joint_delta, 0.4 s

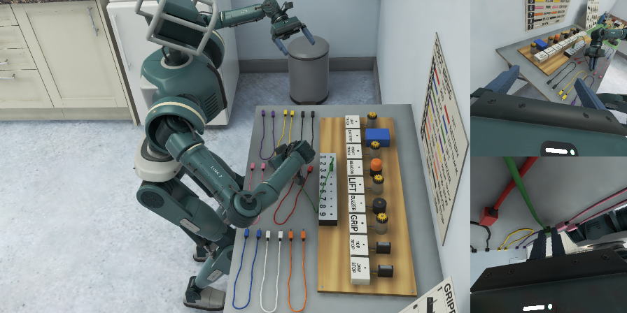R joints 57 40 -77 105 -70 76 -80, 313 -53 29, -51 51 -69, -71 -71 -1, 12. L joints -45 68 55 110 -46 63 -61, 391 377 224, 53 -76 -39, -82 -57 1, 110. Torso joints 309. Base. Camera 474 -1379 1293, -16 72 -67, 99 12 -11

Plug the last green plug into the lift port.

R627490526548452583531488
